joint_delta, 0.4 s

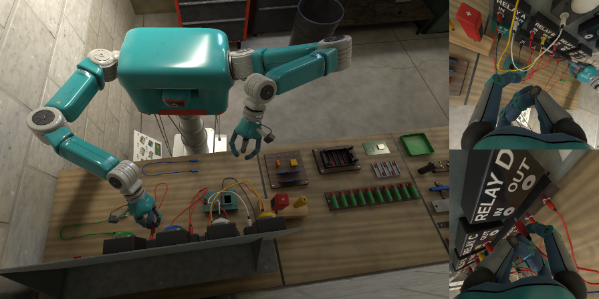R joints 95 39 -82 85 -109 55 72, 619 -47 1040, 57 27 -77, -81 4 -59, 0, tips 0 22 80, 13 0 124, 0 -7 98, -9 0 122. L joints 126 90 -93 129 -82 66 50, 424 249 1194, 58 -17 -80, 76 -24 60, 0, tips 0 -22 80, 15 0 123, 0 8 98, -15 0 123. Torso joints 443. Base. Camera 712 187 1860, -42 1 -91, 0 100 1

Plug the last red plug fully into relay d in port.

R500498500496500499498500t500501505i487500493m500490489r513500492 Lt500499505i500500500m500509489r500500500 B500500500
